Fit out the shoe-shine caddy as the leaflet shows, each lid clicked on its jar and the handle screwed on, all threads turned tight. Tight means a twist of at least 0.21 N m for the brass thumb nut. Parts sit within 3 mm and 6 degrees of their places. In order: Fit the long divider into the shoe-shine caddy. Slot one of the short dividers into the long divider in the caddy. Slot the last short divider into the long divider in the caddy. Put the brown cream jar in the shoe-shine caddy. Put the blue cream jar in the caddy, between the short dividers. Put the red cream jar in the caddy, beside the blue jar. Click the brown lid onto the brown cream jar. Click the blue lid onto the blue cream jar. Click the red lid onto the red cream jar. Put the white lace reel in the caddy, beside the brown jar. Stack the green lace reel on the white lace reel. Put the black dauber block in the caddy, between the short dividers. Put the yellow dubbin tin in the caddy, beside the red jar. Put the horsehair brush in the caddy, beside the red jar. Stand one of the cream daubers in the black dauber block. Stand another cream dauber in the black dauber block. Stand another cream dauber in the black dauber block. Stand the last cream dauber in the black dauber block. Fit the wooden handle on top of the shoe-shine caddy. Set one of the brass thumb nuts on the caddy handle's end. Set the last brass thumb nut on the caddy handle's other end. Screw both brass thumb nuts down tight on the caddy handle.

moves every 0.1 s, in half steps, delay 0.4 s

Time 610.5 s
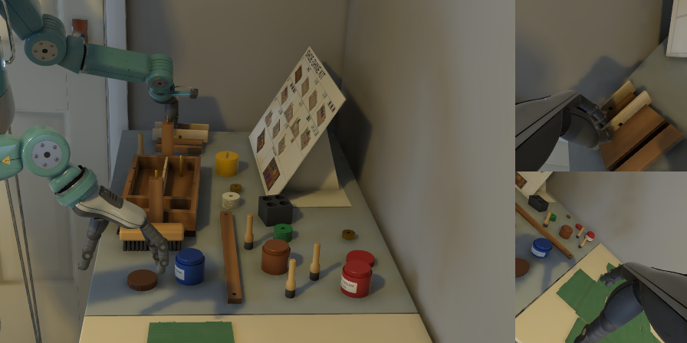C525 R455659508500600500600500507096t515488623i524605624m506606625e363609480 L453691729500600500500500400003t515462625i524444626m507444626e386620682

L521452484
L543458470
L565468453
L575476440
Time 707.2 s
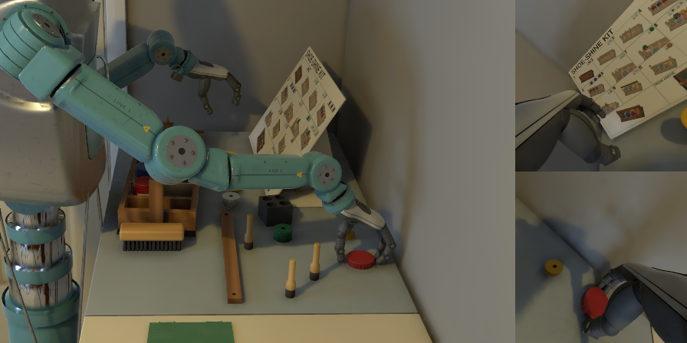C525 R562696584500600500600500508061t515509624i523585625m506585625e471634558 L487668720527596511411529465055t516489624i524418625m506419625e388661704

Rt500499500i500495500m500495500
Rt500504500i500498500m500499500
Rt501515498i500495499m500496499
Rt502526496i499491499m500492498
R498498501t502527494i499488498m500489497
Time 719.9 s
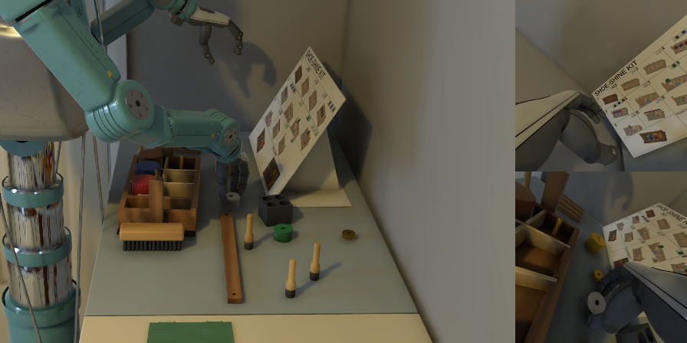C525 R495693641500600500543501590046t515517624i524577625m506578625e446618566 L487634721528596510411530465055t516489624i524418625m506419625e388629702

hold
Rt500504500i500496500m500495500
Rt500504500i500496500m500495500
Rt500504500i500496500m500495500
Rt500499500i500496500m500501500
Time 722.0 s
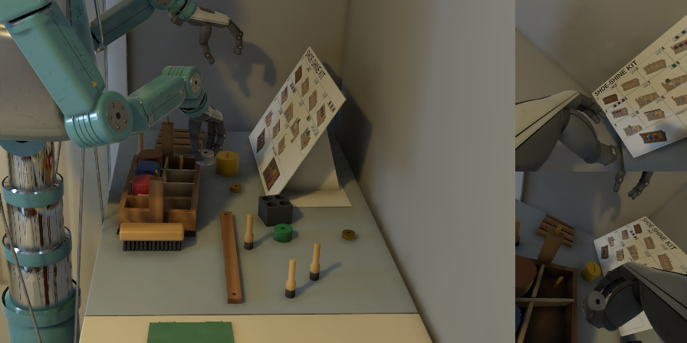C525 R478673657500600500560500580031t516524624i524570625m506570625e437624569 L487634720528596510411530465055t516489624i524418625m506419625e388629702

R487516513e506496511
R497506502
hold
hold
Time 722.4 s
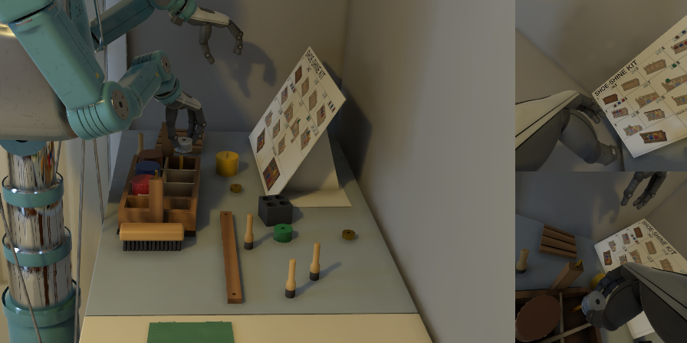C525 R466671667500600500570500571031t516524624i524570625m506570625e435622578 L487634721528596510411530465055t516489624i524418625m506419625e388629701

R500506500
R500512500500502500500e508496501
R500514500e514492502
R503512500e513492500
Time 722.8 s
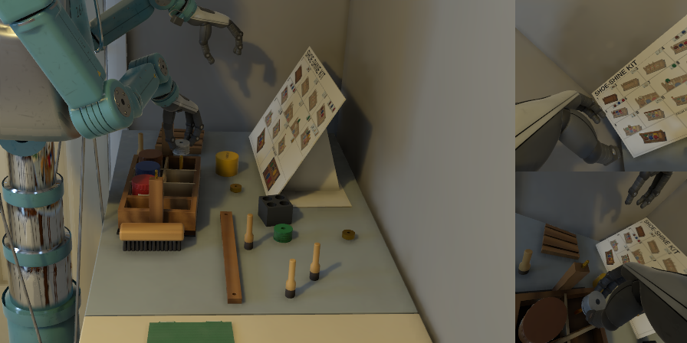C525 R465673669500600500571500571031t516524624i524570625m506570625e436622579 L487634720528596510411530465055t516489624i524418625m506419625e388629702

R500510500e511494502
R500508500e510496500
R500506500e506498501
R500502500e503498500
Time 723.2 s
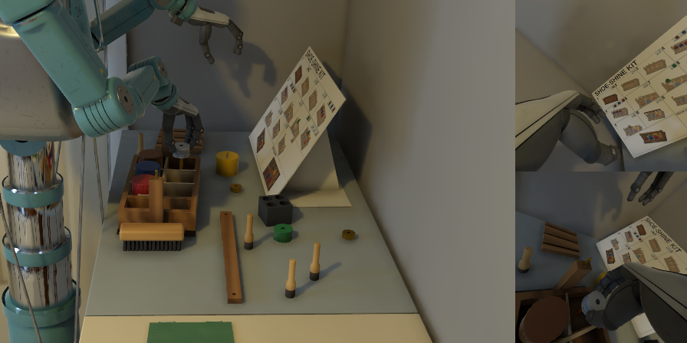C525 R465676669500600500571500570031t516524624i524570625m506570625e437621579 L487634721528596510411530465055t516489624i524418625m506419625e388629702

hold
R500500500
hold
hold
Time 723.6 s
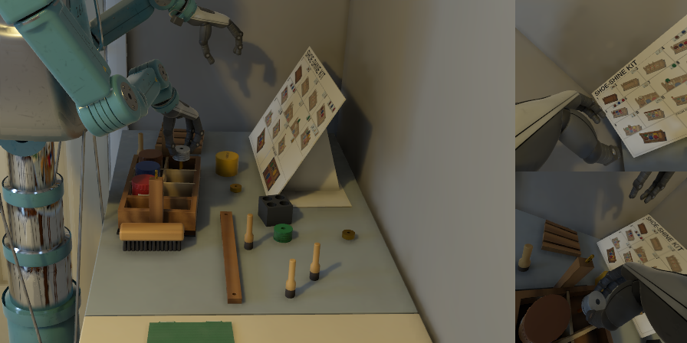C525 R465677669500600500571500570031t516524624i524570625m506570625e439620579 L487634720528596510411530465055t516489624i524418625m506419625e388629702

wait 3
R501516502499500498500e508496504
R501532502e510492507
R500538500e503496508
R500532500t502511497i499494499m500494498
R500520500t500504500i500498500m500498500
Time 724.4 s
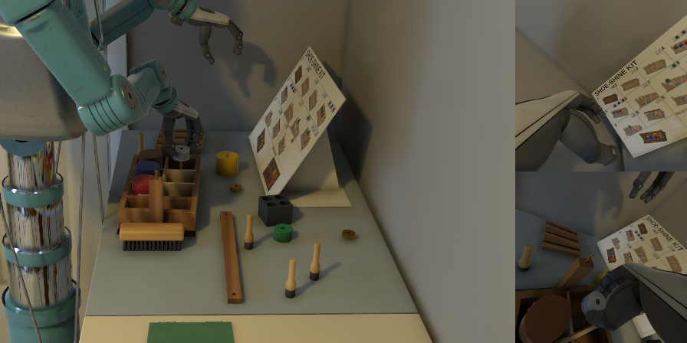C525 R465677669500600500571500570031t516524624i524570625m506570625e439620579 L487634720528596510411530465055t516489624i524418625m506419625e388629702

Rt500499500i500501500m500501500
Ri500501500
Rt500499500i500502500m500502500
hold
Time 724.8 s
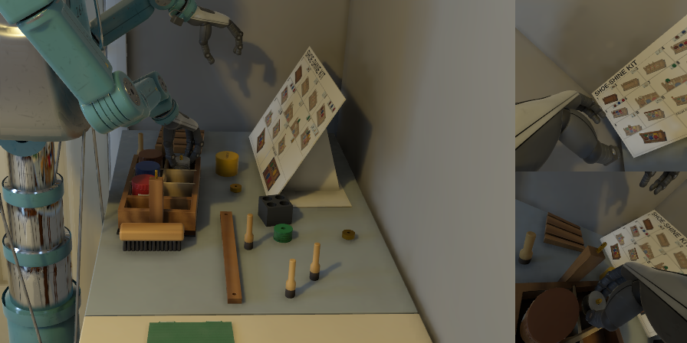C525 R465685669501600499571500570032t516523624i524570625m506570625e440619581 L487634720528596510411530465055t516489624i524418625m506419625e388629702

hold
hold
Ri500499500
R502490496t499495500i499504500m500505500
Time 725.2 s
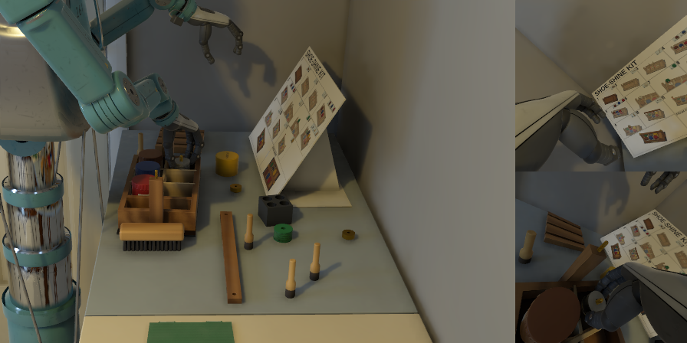C525 R465685669501600499571500570036t516521625i525572625m506572625e440619581 L487634720528596510411530465055t516489624i524418625m506419625e388629702

R507468492500502500500
R523460475500508500500i500504500
R548466448500516500500i500502500e532490456
R565476430500522500500e535488443
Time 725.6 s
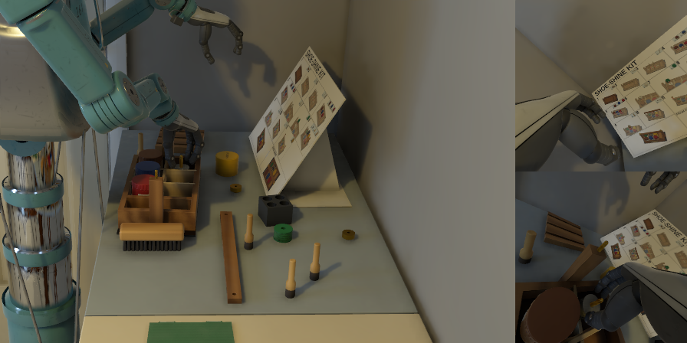C525 R465685669501600499571500570036t516521625i525572625m506573625e440619581 L487634721528596510411530465055t516489624i524418625m506419625e388629702

R573484421500524500500e526490442
R575492420500526500500e518494444
R575496420500526500500 L500500500
R575500420500526500500
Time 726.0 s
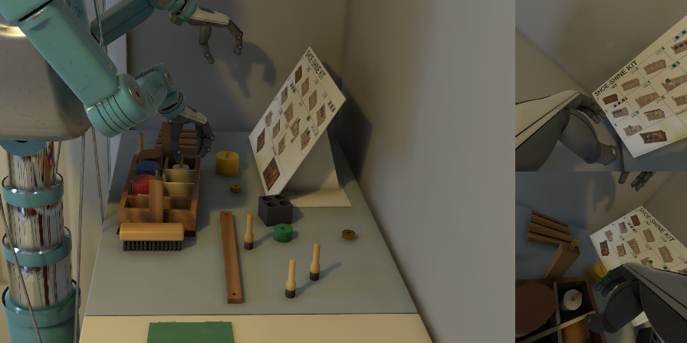C525 R472678661501600500577500564046t515516625i524577625m506577625e444619575 L487634721528596510411530465055t516489624i524418625m506419625e388629702

R577502419500526500500
R575504417500526500500
R575504417500526500500e513486465
R575506417500526500500e514484469
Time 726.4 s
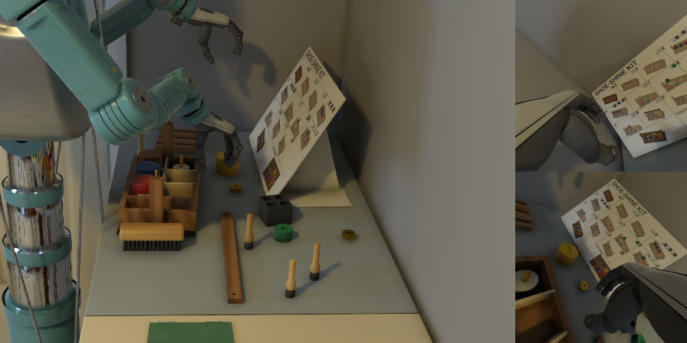C525 R488676644501600500588500548046t515516625i524577625m506577625e448617563 L487634720528596510411530465055t516489624i524418625m506419625e388629702

R577510419500526500500e512486476
R572522423500526500500e509490488
R568534428500524500500
R557538439500520500500
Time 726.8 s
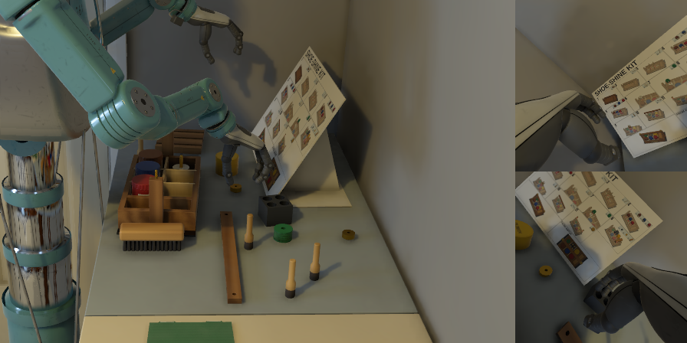C525 R504677626500600500595500530046t515516625i524577625m506577625e450615554 L487634720528596510411530465055t516489624i524418625m506419625e388629702

R540534457500514500500
R523520475499508498500
R509508488
hold
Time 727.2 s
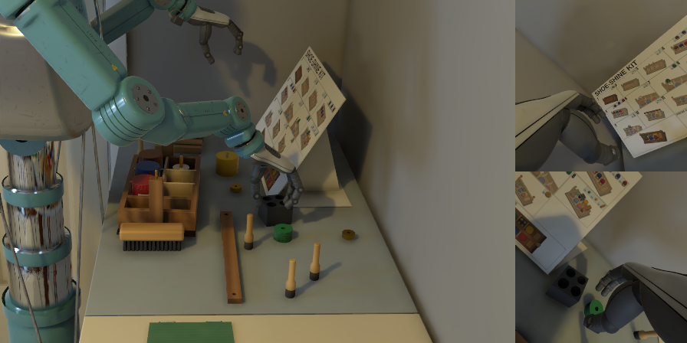C525 R520682610499600500599501513046t515516625i524577625m506577625e452612551 L487634720528596510411530465055t516489624i524418625m506419625e388629701

hold
hold
R500518503
R500534503
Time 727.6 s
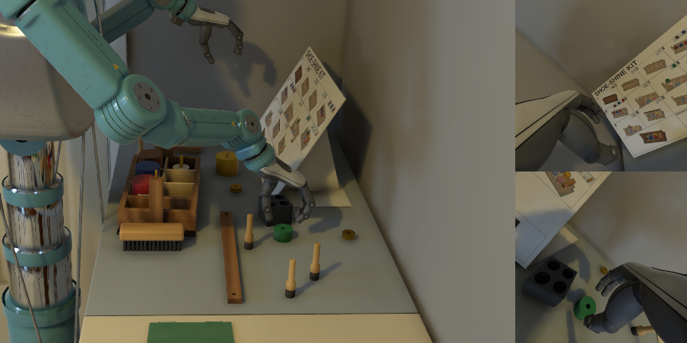C525 R524686605500600500600500508046t515516625i524577625m506577625e453612553 L487634720528596510411530465055t516489624i524418625m506419625e388629701

R500536503
R500528500
R500518500
hold
hold
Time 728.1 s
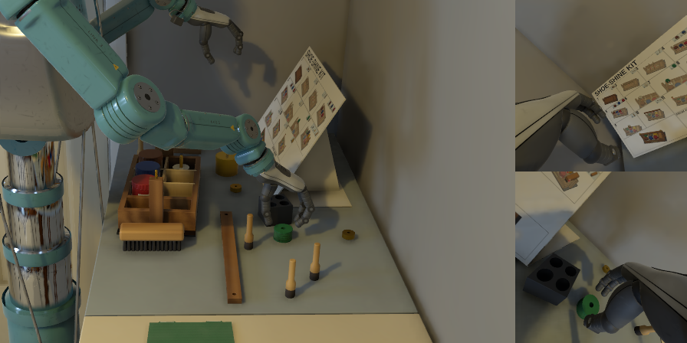C525 R524688606500600500600500508046t515516625i524577625m506577625e452613555 L487634720528596510411530465055t516489624i524418625m506419625e388629701

Rt500504500i500498500m500497500
Rt500506500i500495500m500495500
Rt500506500m500495500
Rt500505500i500496500m500495500
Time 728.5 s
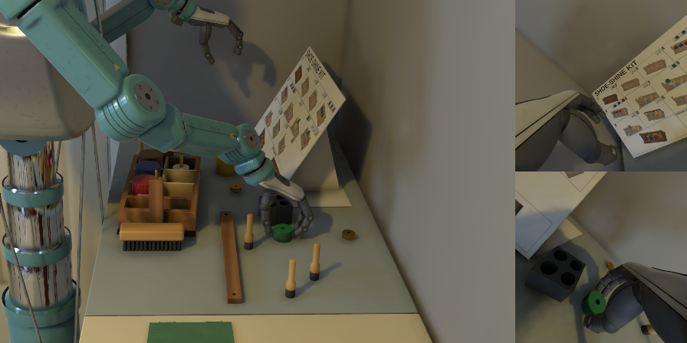C525 R524694606500600500600500508046t515516625i524577625m506577625e452613558 L487634720528596510411530465055t516489624i524418625m506419625e388629701

Rt500505500i500496500m500495500
Rt500500499i500496500m500499500
Rt500502499i499500500m500499499
Rt501508498i499498499m500497498
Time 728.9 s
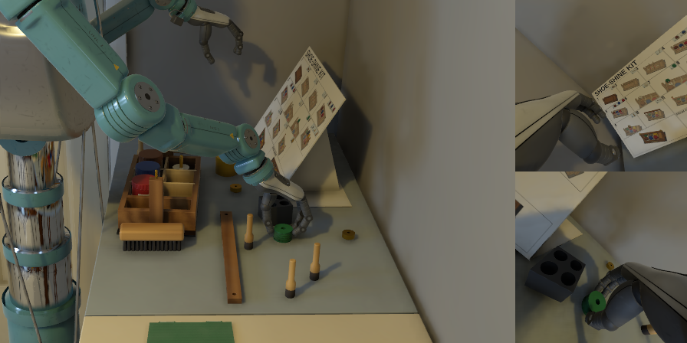C525 R524694606500600500600500508036t515522625i524573625m506572625e452613558 L487634720528596510411530465055t516489624i524418625m506419625e388629701

Rt501515497i499496499m500494498
Rt501517496i500493498m500492498
R498496501
R492478503500498500500t501515497
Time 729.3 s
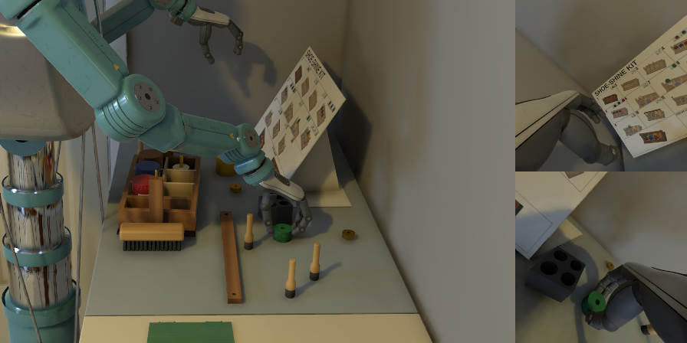C525 R524694606500600500600500508034t515522624i523571625m506571625e452613558 L487634720528596510411530465055t516489624i524418625m506419625e388629701

R479460506500496500500i499493499
R451454512501490502500e490502444
R426454521501484502500e482504441
R412458530500480500500e478506451
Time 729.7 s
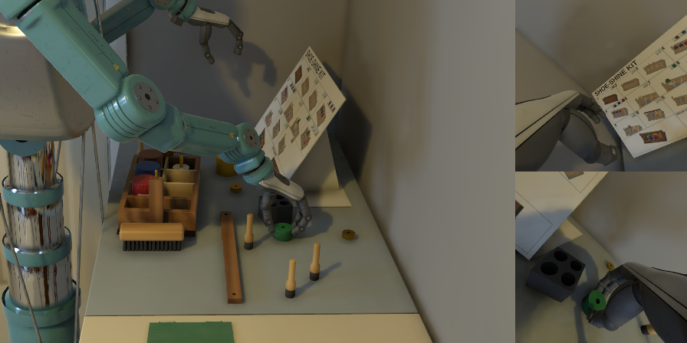C525 R523693606500600500600500508031t515525624i524571625m507570625e452613558 L487634720528596510411530465055t516489624i524418625m506419625e388629701

R409462539500480500500
R408470545498478501500
R412472552498476501500
R416474559501476502500
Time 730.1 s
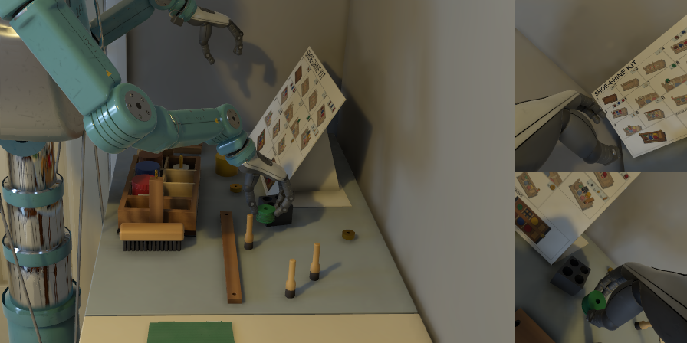C525 R512683609500600500599500516031t515525624i524571625m507570625e450614547 L487634720528596510411530465055t516489624i524418625m506419625e388629702

R421476565501476502500e496508518
R426480574500476500500e501508534
R433484581500476500500e502510546
R440490586501476502500e501510557
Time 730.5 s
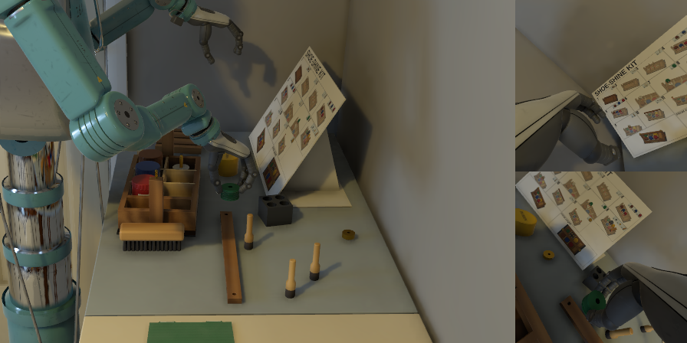C525 R493676619500600500595500533031t515525624i524571625m507570625e445616543 L487634720528596510411530465055t516489624i524418625m506419625e388629702

R446492591500476500500e503508566
R454492595500476500500e504502575
R461492598500478500500e505498579
R468494597501480502500
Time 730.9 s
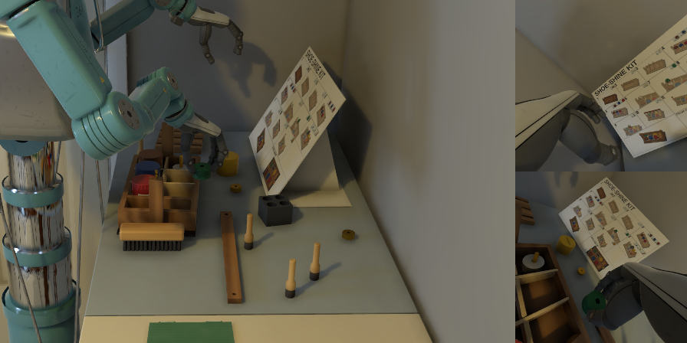C525 R477672636500600500587500549031t515525624i524571625m507570625e444618549 L487634720528596510411530465055t516489624i524418625m506419625e388629702

R476498591501480502500
R485510569500484500500
R492518542500492500500
R496514518
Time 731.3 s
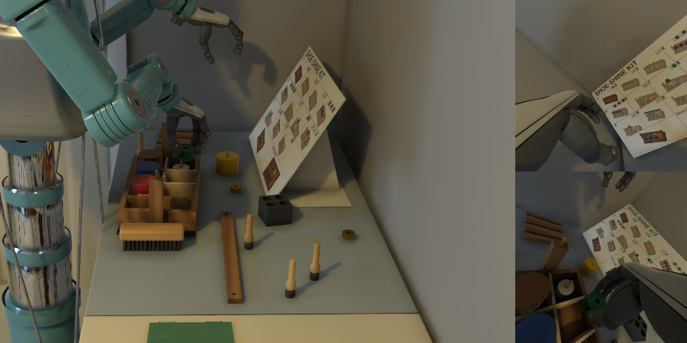C525 R468671656500600500578500563031t515525624i524571625m507570625e445619565 L487634720528596510411530465055t516489624i524418625m506419625e388629702

hold
hold
R500500500
R500502500
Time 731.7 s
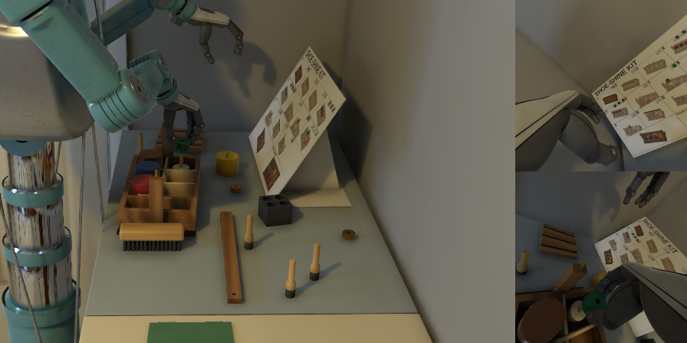C525 R465673669500600500572501570031t515525624i524571625m507570625e444618578 L487634721528596510411530465055t516489624i524418625m506419625e388629702

R499508498
R499512496501498502500
R500514497
R502512499
R500510500
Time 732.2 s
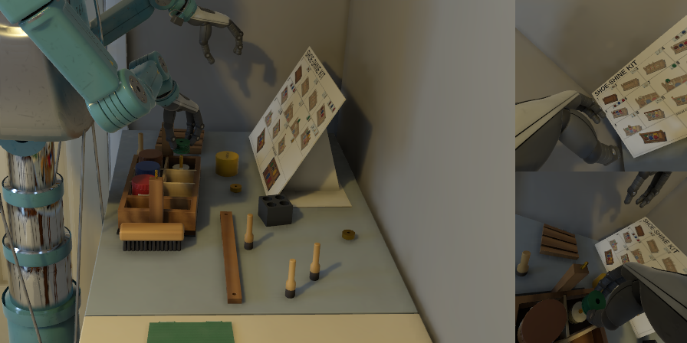C525 R465673669500600500572500570031t515525624i524571625m507570625e444618579 L487634720528596510411530465055t516489624i524418625m506419625e388629702

R500510500
hold
hold
hold
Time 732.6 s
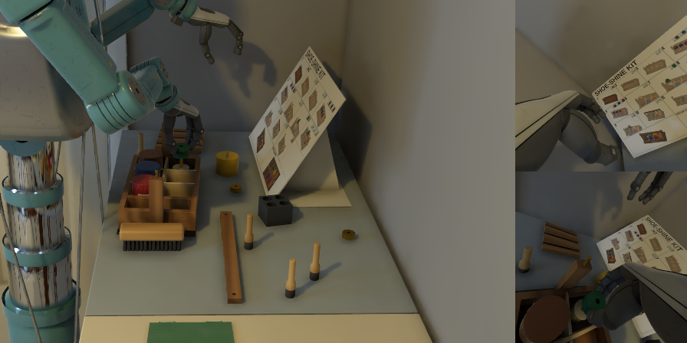C525 R465676669499600500571500570031t515525624i524571625m507570625e443618578 L487634720528596510411530465055t516489624i524418625m506419625e388629702

R500512500502500499500
R500526500
R500530500503500500500
R498526501t501511498i499494499m500494499
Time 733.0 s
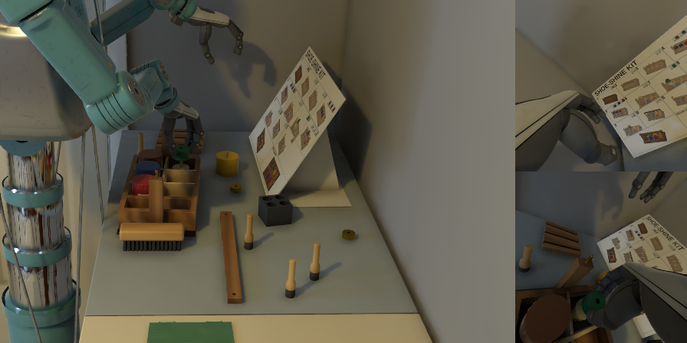C525 R465677669499600501571500570031t515525624i524571625m507570625e443618578 L487634720528596510411530465055t516489624i524418625m506419625e388629702

R500514500t500504500i500498500m500498500
R500504500t500499500i500501500m500501500
Rt500499500i500502500
Rt500499500i500502500m500502500
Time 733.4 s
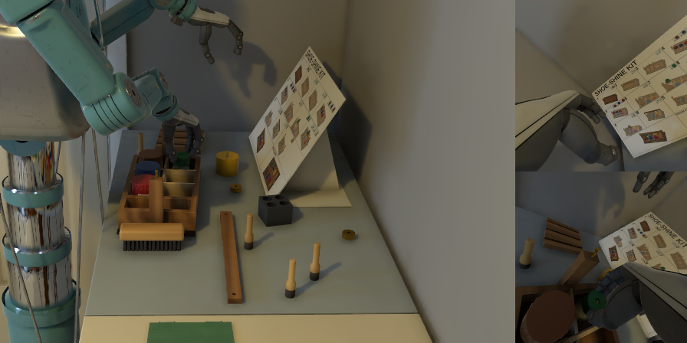C525 R465682669499600502571499570031t515525624i524571625m507570625e441619579 L487634720528596510411530465055t516489624i524418625m506419625e388629702

hold
hold
Ri500499500
Rt500499500
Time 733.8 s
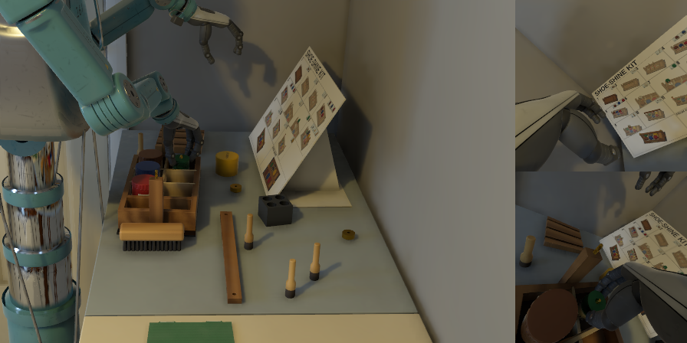C525 R465683669499600502571499570035t515522625i524573625m507572626e440620579 L487634720528596510411530465055t516489624i524418625m506419625e388629702

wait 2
R503476498500502500500t500495500i500504500m500504500e512494493
R510454493t500490500i500510500m500510500e522490486
R533456475500508500500t500485500i500515500m500514500e525490473
R559472455500514500500e526490465
R578480443498518501500
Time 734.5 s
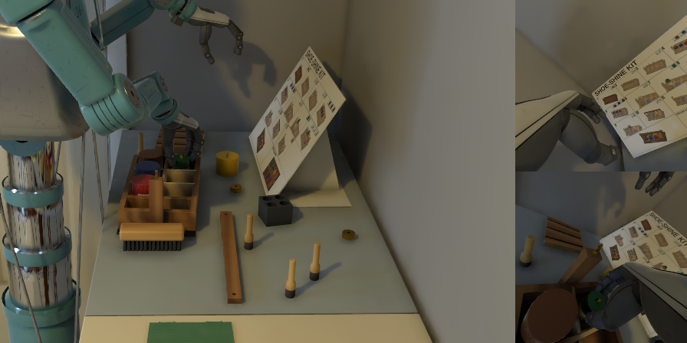C525 R465683669499600502571499570036t515521625i524572625m507573626e440620579 L487634720528596510411530465055t516489624i524418625m506419625e388629702

R586486435498520501500
R589488432500522500500
R589488432499522498500
R590486434497522500500
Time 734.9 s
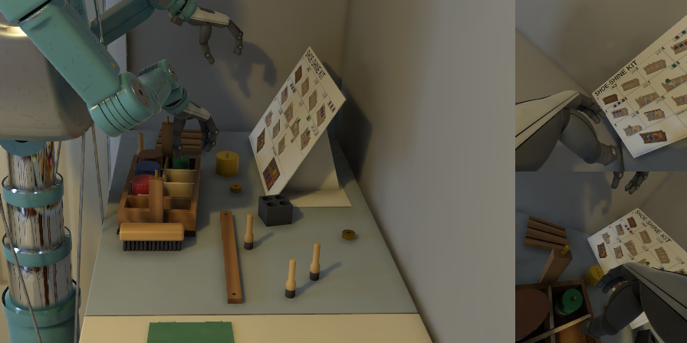C525 R474675662499600502576499565065t515507625i524587626m507587626e445618574 L487634720528596510411530465055t516489624i524418625m506419625e388629702

R590488434497522500500e527478469
R589488432500522500500
R587494433500520500500
R578520441499518498500
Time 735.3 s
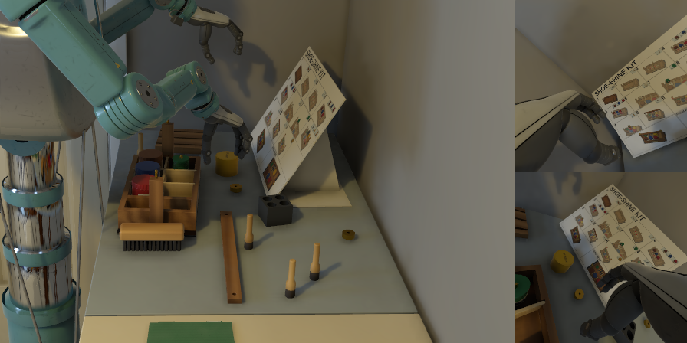C525 R493672647500600501586500552067t515505625i524588625m507588626e450615565 L487634720528596510411530465055t516489624i524418625m506419625e388629702

R564544451499516498500
R543550467499510498500
R525542481499506498500
R511526492
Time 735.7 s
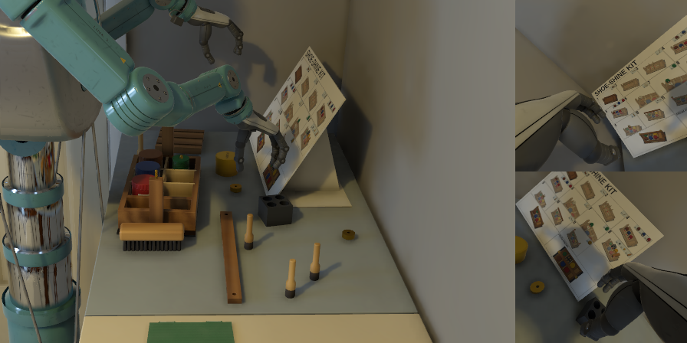C525 R510670635499600501592500539067t515505625i524588625m507588626e455611559 L487634720528596510411530465055t516489624i524418625m506419625e388629702

hold
hold
hold
R498516501
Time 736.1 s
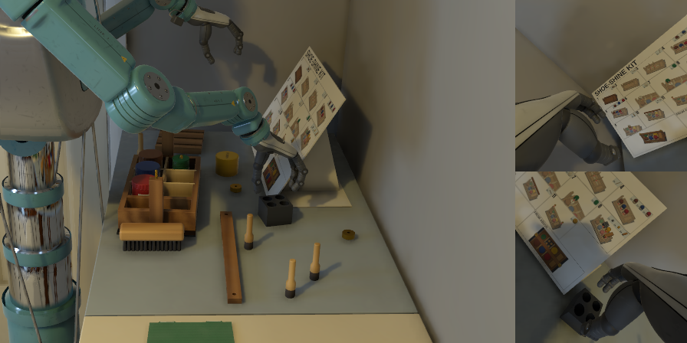C525 R520679627500600500595500532067t515505625i524588625m507588626e456611562 L487634720528596510411530465055t516489624i524418625m506419625e388629702

R498532501500502500500
R498534501
R500528500
R500518500
